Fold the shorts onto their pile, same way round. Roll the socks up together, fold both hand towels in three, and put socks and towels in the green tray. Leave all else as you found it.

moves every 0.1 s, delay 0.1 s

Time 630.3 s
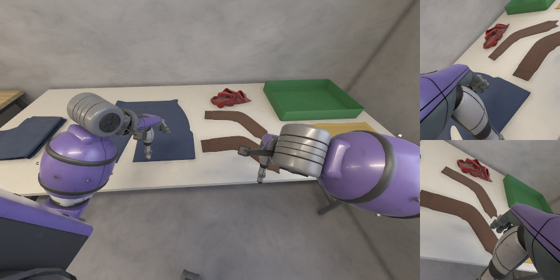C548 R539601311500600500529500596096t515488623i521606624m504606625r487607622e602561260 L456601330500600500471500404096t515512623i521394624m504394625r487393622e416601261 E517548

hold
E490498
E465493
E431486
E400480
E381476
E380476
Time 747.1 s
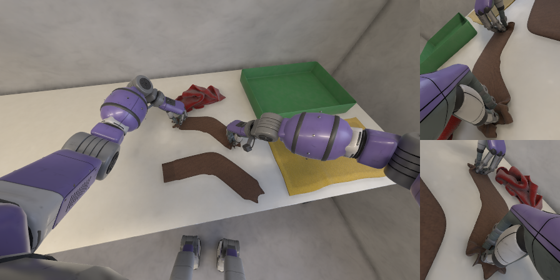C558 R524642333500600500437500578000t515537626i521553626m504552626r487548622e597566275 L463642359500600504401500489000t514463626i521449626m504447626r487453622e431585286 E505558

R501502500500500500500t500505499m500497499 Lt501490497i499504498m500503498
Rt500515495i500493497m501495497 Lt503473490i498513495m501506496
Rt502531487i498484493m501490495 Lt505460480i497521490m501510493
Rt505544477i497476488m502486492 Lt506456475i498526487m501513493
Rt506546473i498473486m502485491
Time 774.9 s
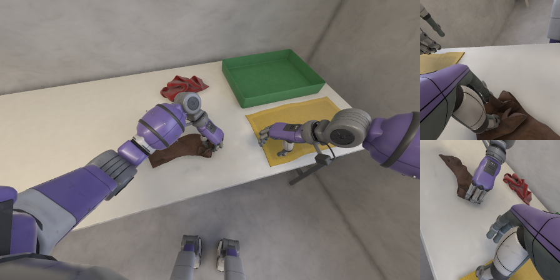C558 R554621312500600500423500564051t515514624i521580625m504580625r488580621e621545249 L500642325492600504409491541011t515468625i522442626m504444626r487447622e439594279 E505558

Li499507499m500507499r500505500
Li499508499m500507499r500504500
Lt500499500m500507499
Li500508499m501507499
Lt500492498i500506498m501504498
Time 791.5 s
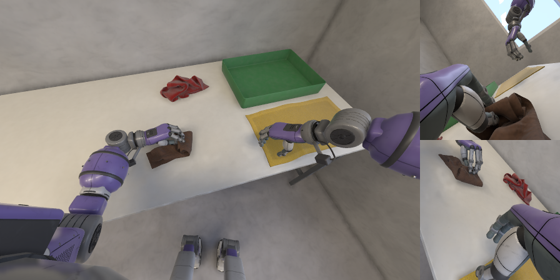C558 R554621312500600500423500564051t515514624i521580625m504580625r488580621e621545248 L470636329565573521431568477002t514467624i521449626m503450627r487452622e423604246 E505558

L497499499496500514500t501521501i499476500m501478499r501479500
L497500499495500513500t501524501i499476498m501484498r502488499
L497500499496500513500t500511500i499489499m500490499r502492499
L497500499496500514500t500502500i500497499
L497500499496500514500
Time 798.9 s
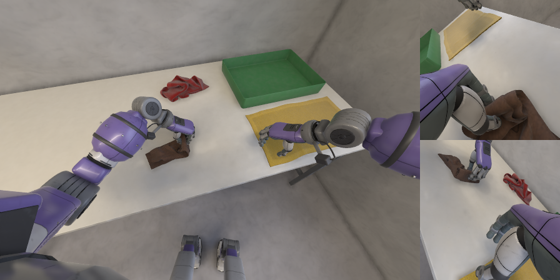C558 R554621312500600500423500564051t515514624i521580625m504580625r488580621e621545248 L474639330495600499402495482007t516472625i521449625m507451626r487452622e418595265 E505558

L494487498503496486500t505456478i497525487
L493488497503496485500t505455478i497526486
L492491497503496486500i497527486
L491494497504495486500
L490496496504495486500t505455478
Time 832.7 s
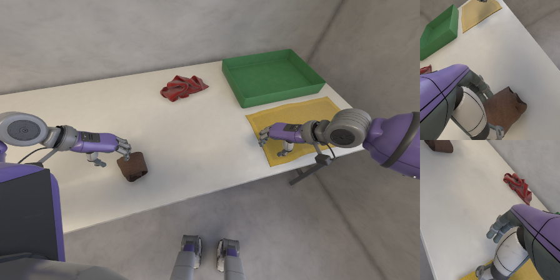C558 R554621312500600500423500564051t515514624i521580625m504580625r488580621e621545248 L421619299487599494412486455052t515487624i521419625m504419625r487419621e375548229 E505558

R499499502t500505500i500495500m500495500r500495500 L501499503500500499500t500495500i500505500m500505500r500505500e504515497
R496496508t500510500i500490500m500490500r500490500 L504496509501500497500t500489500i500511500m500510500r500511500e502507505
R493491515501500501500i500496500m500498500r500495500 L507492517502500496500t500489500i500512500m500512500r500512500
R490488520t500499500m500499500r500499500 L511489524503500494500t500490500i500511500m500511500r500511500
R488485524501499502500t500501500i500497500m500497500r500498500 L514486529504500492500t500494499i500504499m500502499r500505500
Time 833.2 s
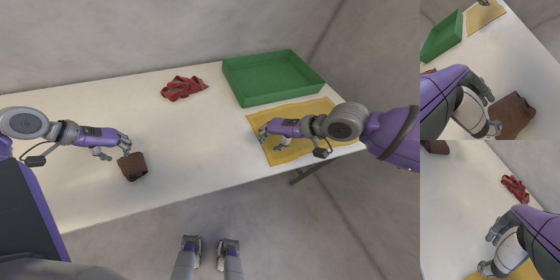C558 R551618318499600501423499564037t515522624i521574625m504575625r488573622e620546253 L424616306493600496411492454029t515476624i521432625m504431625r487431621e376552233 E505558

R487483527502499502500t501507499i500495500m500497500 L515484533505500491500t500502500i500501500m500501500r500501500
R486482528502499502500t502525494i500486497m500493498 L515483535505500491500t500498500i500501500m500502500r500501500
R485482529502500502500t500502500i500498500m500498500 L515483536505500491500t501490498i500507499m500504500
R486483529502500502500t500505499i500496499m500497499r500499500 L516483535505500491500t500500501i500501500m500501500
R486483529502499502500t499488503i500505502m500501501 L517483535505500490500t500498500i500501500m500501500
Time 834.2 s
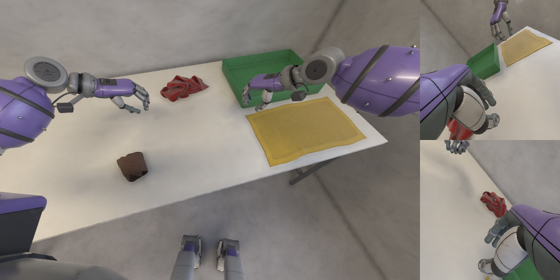C558 R536599349492599506422490562030t515524624i521569626m504569625r488570621e606544275 L442598343526596513415529457019t515470624i521436626m504435625r487434621e389569259 E505558

R488485526502499502500e484498518 L514485531505499492500
R489485523 L512486528505499493500
R491491517501500501500 L510492521503500494500
R494491512 L507492514502500496500
R498497506 L503497507
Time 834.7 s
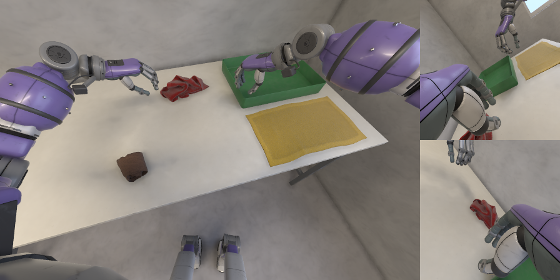C558 R530592359489599508422487561030t515524624i521569626m504569625r488570621e599542283 L448592356537591518419542459021t515471624i521435626m504435625r487434621e397573270 E505558

hold
hold
R500500499
B503500502
R500500500 B513502507
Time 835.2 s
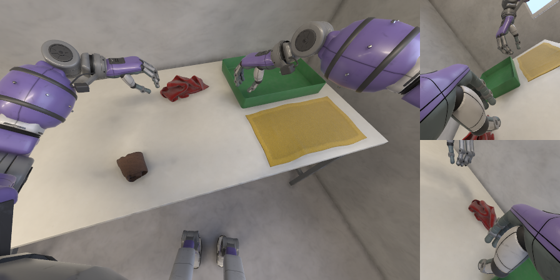C558 R530592360489599508422486561030t515524624i521569626m504569625r488570621e599542283 L448592357537591519419542459021t515471624i521435626m504435625r487434621e397573270 E505558

B528504514
L500502504500500500500 B543507522
B553509527
B557509529
B555509528
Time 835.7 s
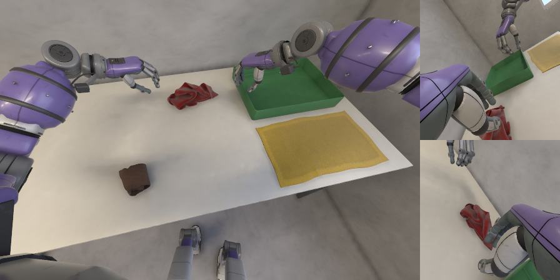C558 R530592360489599508422486561030t515524624i521569626m504569625r488570621e599542278 L448592357537591519419542459021t515471624i521435626m504435625r487434621e398573267 E505558

B549508525
B538506520
B524504513
L500498497
hold
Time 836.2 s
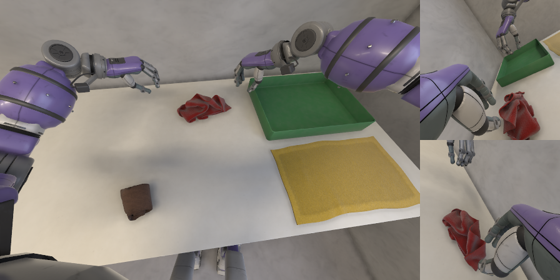C558 R530592359489599508422487561030t515524624i521569626m504569625r488570621e599542281 L448592357537591519419542459021t515471624i521435626m504435625r487434621e398573268 E505558

hold
hold
hold
hold
hold
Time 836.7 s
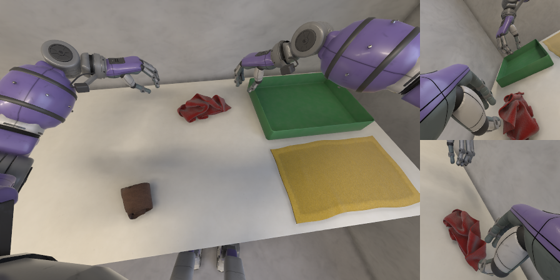C558 R530592360489599508422486561030t515524624i521569626m504569625r488570621e599542282 L448592357537591519419542459021t515471624i521435626m504435625r487434621e397573270 E505558

hold
hold
hold
R500502500 L500502500
R500509499499500500500e500520500 L500509499499500500500e503511501
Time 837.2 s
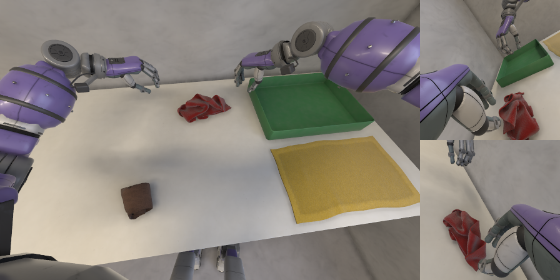C558 R530592360489599508422486561030t515524624i521569626m504569625r488570621e599542283 L448592357537591519419542459021t515471624i521435626m504435625r487434621e397573270 E505558

R500519499e500540501 L500518499e504524502
R500528499e501551501 L501527500499500500500e504533502
R500526501500500500500e500548501 L500526501e503532502
R500525500e499544501 L500524500500500500500e502530501
R500519500e500536502 L500519500e500526501
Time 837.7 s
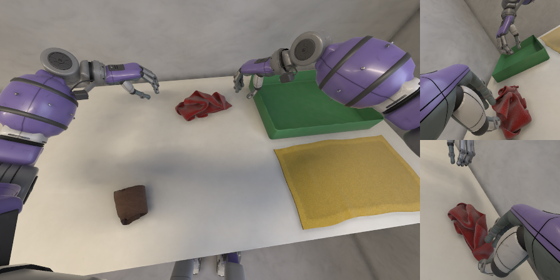C558 R530595354489599506422488561030t515524624i521569626m504569625r488570621e598552278 L448595352537591518419541458022t515471624i521435626m504435625r487434621e399576265 E505558

R500516500e500532502 L500517500e500525502
R500518500e499533502 L500518500e500525501
R500518500e499533501 L500518500e500525501
R500518501501500500500e498533501 L500517500501500500500e500524501
R499516501e497533501 L500517500e501524501
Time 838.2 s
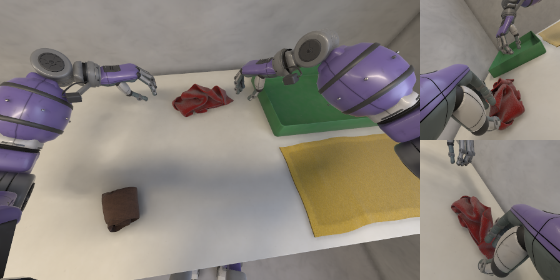C558 R530592350489599507422487561030t515524624i521569626m504569625r488570621e597558274 L447592347537591518419541458022t515471624i521435626m504435625r487434621e398577262 E505558

R500512501e496531502 L500513501e500522503
R500507500e495525502 Le500516503
R500501500e496513501 L500500501501500500500
R500498500501500500500
R500501500
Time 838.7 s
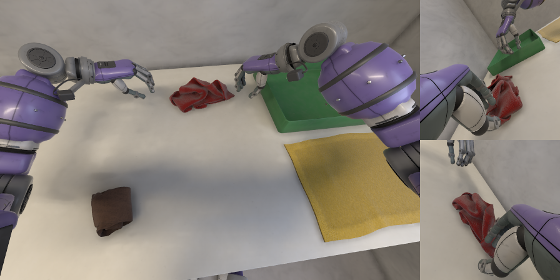C558 R529588348489599508422486561030t515524624i521569626m504569625r488570621e595564273 L447588346537591520419542459022t515471624i521435626m504435625r487434621e398578261 E505558

hold
hold
R499501503500499500500 L499503503500500498500
R498503508500498500500 L499505508501500496500
R496505515500496501500 L498509516503500493500
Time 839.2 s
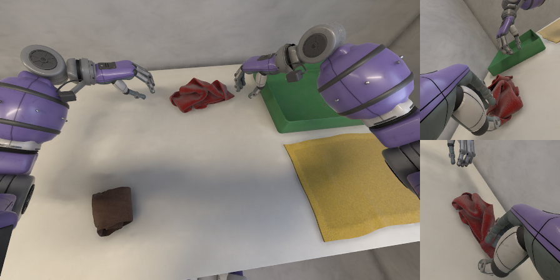C558 R529589350489599508421486560030t515524624i521569626m504569625r488570621e594564274 L447589347540590520420544459022t515471624i521435626m504435625r487434621e399579262 E505558

R495507521501494501500 L498512523505500490500
R495509524501494501500 L499515526506500489500
R495511524501494501500 L501516525505500490500
R495511521501494501500 L503515523504500491500
R495512519501494501500 L505514522504500491500
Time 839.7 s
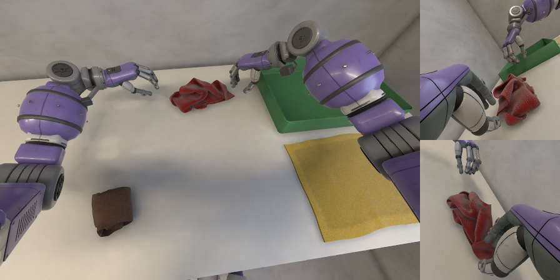C558 R526594361486599508415484550030t515524624i521569626m504569625r488570621e584564282 L448596360555579527430562464022t515471624i521435626m504435625r487434621e410583270 E505558

R495512518501494501500 L507514520504499493500
R496513517500495500500 L509515519504499494500
R496515515500495500500 L513515518503500495500
R496516514500495500500 L518515517502500495500
R497516511501496500500 L518513514502500497500
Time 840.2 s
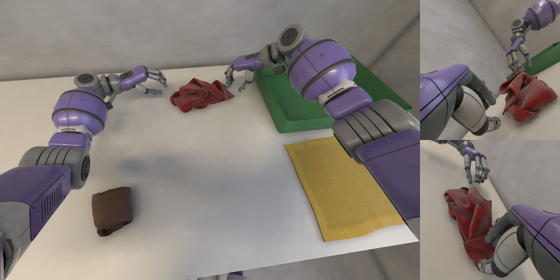C558 R524601370484599506411483541030t515524624i521569626m504569625r488570621e571561289 L454603370564570532438572468022t515471624i521435626m504435625r487434621e421582280 E505558

R498511507501497500500 L514510509501499498500
R499507503 L508505505
R499503501
R500501500500500499500
R500500500
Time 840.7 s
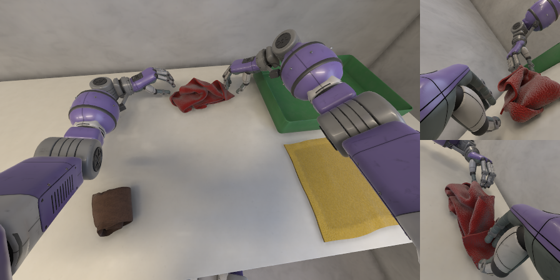C558 R523605372484598507409482539030t515524624i521569626m504569625r488570621e567560291 L458606373566568533440573468022t515471624i521435626m504435625r487434621e425581283 E505558

hold
R500501500 L501501501500500501500t500506500i500494500m500494500r500494500
R500503500 L504503502500500502500
R499506501 L508504504499500503500
R499507501 L511505505497499504500
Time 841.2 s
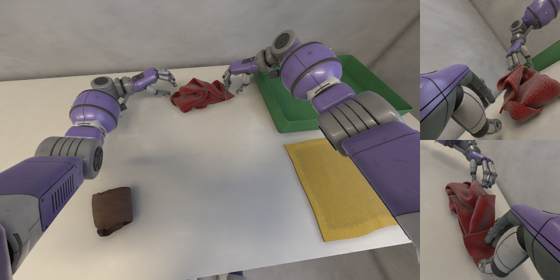C558 R523606372484599507409483539030t515524624i521569626m504569625r488570621e566560291 L460607374564570532438571468032t515477624i521430626m504429625r487428622e425580283 E505558

R499508501 L513505506497499505500
R499508500 L514504506498499504500
R498508500 L514503506499499503500
R499508500 L514502505499499502500
R499507500 L514501504499499502500
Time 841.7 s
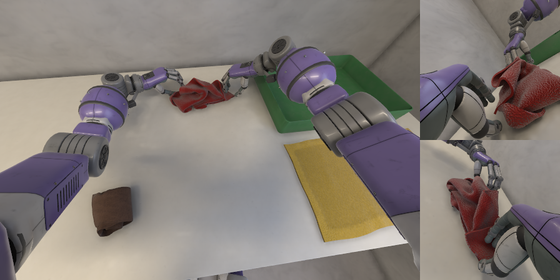C558 R522609372484599506409483539030t515524624i521569626m504569625r488570621e565561291 L466609377559575531434566464033t515477624i521429626m504429625r487428622e428580285 E505558

R499506501 L515500504
R499506501 L515500503
R499506500 L514500503500499501500
R499506500 L513500502
R500505500 L510501502
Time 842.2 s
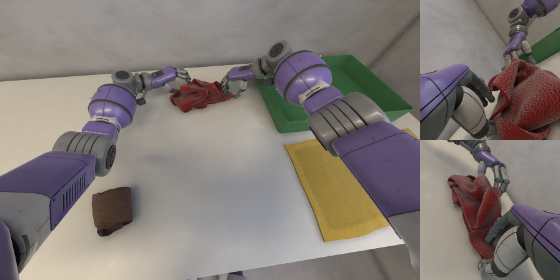C558 R522612373484599507409483539030t515524624i521569625m504569625r488570621e563561291 L474609379557576531433565463033t515477624i521429626m504429625r487428622e432581286 E505558

L506501501
hold
Rm500500501
Rt499501500
Ri500499500 Li500502500m500501500
Rt500505500i500495500m500494500r500495500 Lt500495500i500506500m500505500r500505500
R499505500499500498500 L499502500i500506500
R499505500498500497500i500494500m500494500r500495500 Li500507500m500505500r500505500
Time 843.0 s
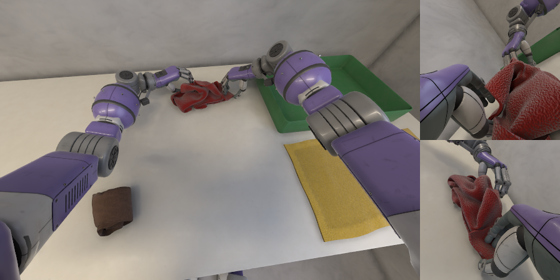C558 R522612373484599507409483539028t515525624i521568626m504568626r488569622e562561292 L476609379556576531433564463031t515477624i521431626m504430625r487429622e433581286 E505558

R499505500498500497500t500504500i500494500m500494499r500495500 L498502499t500497501i500507500m500505500r500505500
R500505499499500497500t500504500i500494500m500494499r500495500 L498502499t500497501i500507500m500505500r500505500
R501505499499500497500i500494500m500494500r500495500 L499502499t500496500i500507500m500505500r500505500
R502505499498500497500t499504500i500493500m500495500r500495500 L499502499t500494500i500507500m500505500r500505500
R501505499498500496500t499504500i500493500m500494500r500495500 L499502499t500494500i500507500m500505500r500505500
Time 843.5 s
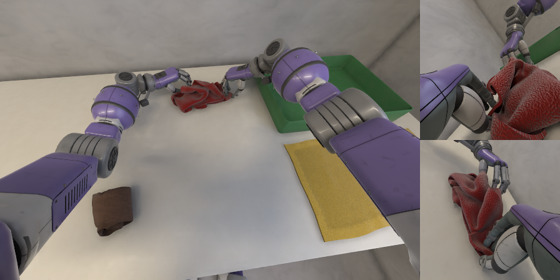C558 R521612373489599505409488539014t516531624i521560626m504561626r488560622e560559293 L475610378556576531433564463014t515470625i521443626m504439625r487438622e432582285 E505558

Rt499505500i500492499m500494499r500495500 Lt500494500i500507499m500505500r500505500
Rt499505500i500491499m500494500r500495500 Lt500494500i500508498m500505500r500505500
Rt499506500i500494499m500494500r500495500 Lt500493499m500505500r500505500
Rt499507499i500498499m500494499r500495500 Lt500492499m500506500r500505500
Rm500499499r500495500 Lt500496499i500504499m500506500r500505500
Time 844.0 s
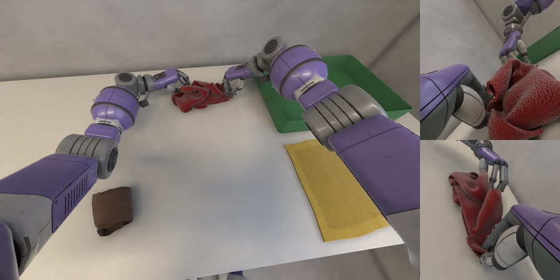C558 R521612373491599504408490539006t516534626i521553626m504555627r488552622e560559293 L475611378556576531433565463003t514465626i521448626m504446626r487446622e432582285 E505558

Rt501521493i499487495m501493497r500495500 Lm500506500r500505500
Rt503534484i498477491m501488494r500497500 Lt501485496i499509497m500503498r500505500
Rt505543475i497471486m501485492 Lt503469488i498518493m500506496
Rt505542476 Lt506456477i497525487m501510493
Ri497473486m501486493 Lt507454474i497528485
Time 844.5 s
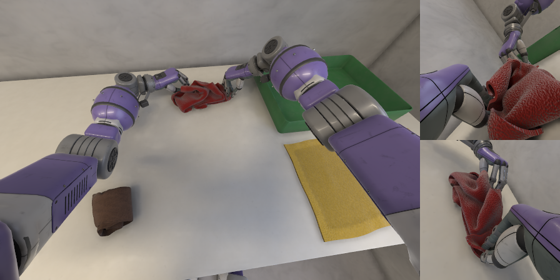C558 R521612373491600504408490539001t516537625i521552626m503554626r487547622e560559293 L475611378556576531433565463000t513464625i519448626m504450625r487452622e432582285 E505558

Lm501512493
Lt507456475
Rt505542476
R503502499499501499500 L499498500499499501500
R504498498499502499500 L497494499498499502500
